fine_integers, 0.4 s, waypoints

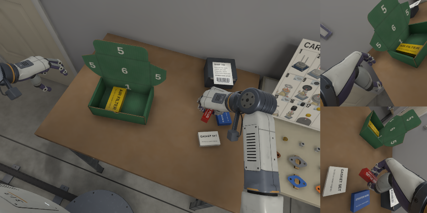R 578 -340 878, 28 -5 -96, 14 99 -1, 20, tips 15 26 125, 24 62 126, 6 61 126, -10 42 57, -22 41 52. L 470 210 934, 24 -7 -97, -93 27 -25, 63, tips 15 -8 124, 24 -86 126, 6 -86 126, -10 -41 66, -21 -39 59. Camera 189 -283 1513, 47 16 -87, 34 -94 1
57846,-34041,87813,1943,28530,-441,2019,1524,2634,12461,2380,6190,12562,611,6116,12552,-975,4154,5684,-2173,4142,5155,46966,21043,93401,-17849,23818,-3081,6288,1497,-805,12396,2370,-8614,12591,644,-8572,12557,-973,-4056,6563,-2119,-3881,5942

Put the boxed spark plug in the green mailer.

55303,-23977,89816,895,28588,-186,548,1626,3991,12152,2275,5515,12370,573,5427,12272,-1057,4223,5615,-2134,4121,5167,46970,21033,93410,-17847,23818,-3087,6272,1490,-808,12400,2368,-8633,12591,641,-8566,12561,-975,-4057,6575,-2092,-3883,5948
